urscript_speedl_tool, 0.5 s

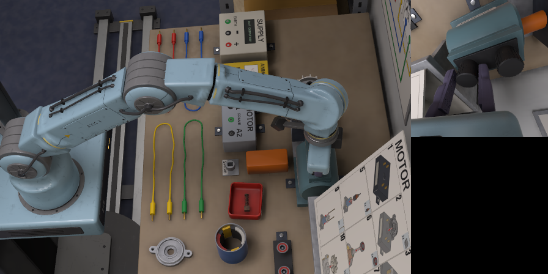R 99 1291 740, 0 100 -1, 17 1 99, 34. Camera 1434, -10 84 53, 99 11 0

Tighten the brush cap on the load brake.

speedl(in_tool([0.029, -0.016, 0.001, 0.00, 0.00, -2.06]), a=5)
rq_move(134)
